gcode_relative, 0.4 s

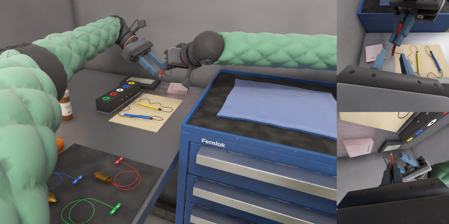R 943 -56 117, 84 29 -47, -20 95 23, 6. L 976 -31 102, -54 -61 -58, -66 74 -16, 40. Camera 201 173 347, 84 -27 -46, -30 -96 2

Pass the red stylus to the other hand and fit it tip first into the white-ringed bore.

T1 G91 G1 X1.3 Y37.4 Z-1.6 A-5.0 B6.7 C2.8 S0.0
T2 G91 G1 X27.1 Y19.1 Z10.0 A2.5 B-2.2 C5.8 S39.7
